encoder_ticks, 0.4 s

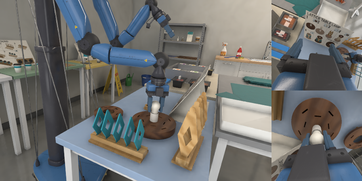R joints -4 19 70 0 -89 75, 547 -184 96, 0 0 -100, -95 -32 0, 44. L joints -2 18 128 0 -105 0, 582 200 435, 65 -2 -76, -3 -100 0, 94. Torso joints 793. Camera 580 -894 409, -17 94 -31, 98 20 7
2004,2262,2840,2049,1040,2903,44,2028,2251,3503,2049,854,2050,94,793

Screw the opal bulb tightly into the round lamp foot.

2004,2263,2836,2049,1042,3060,39,2028,2251,3502,2049,855,2050,94,793
